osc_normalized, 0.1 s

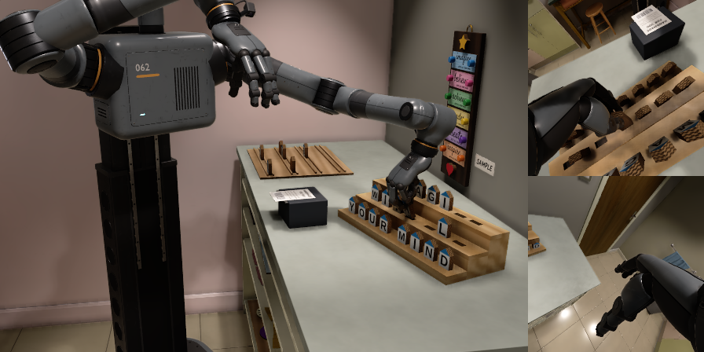R 505 -21 1240, 0 0 -100, 100 0 0, 96, tips 17 -13 122, 29 106 123, 6 107 125, -18 107 121. L 524 442 927, -5 36 -93, 27 90 33, 7, tips 17 -36 123, 25 -59 124, 6 -59 124, -14 -43 56. Base. Camera 1325 -602 1400, -76 57 -30, 60 80 -1

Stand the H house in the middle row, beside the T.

[0.000, 0.000, 0.000, 0.000, 0.000, 0.000, -1.00, 0.000, 0.000, 0.000, 0.000, 0.000, 0.000, 0.000, 0.000, 0.000, 0.000, 0.000, 0.000, 0.000, -0.002, -0.010, -0.042, -0.017, -0.002, 1.00, 0.000, 0.000, 0.000, 0.000, 0.000, 0.000, 0.000, 0.000, 0.000, 0.000, 0.000, 0.000, 0.000, 0.000, 0.000]
